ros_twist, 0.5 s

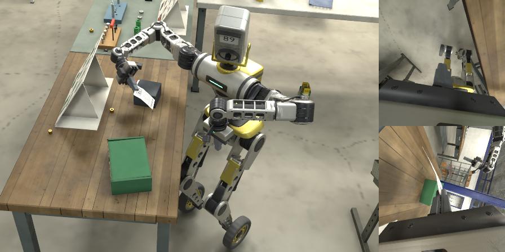R 308 -298 1026, 29 91 -30, -33 39 86, 0. L 347 219 1052, -18 0 -98, -3 -100 1, 0. Base. Camera 1387 927 2199, -59 -49 -65, -68 73 7

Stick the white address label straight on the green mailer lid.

right_twist: {linear: {x: 0.151, y: 0.177, z: -0.011}, angular: {x: 0.02, y: 0.01, z: 0.15}}
right_gripper: {position: 0.000}
left_twist: {linear: {x: 0.000, y: 0.000, z: 0.000}, angular: {x: 0.00, y: 0.00, z: 0.00}}
left_gripper: {position: 0.000}
cmd_vel: {linear: {x: 0.000, y: 0.000}, angular: {z: 0.000}}
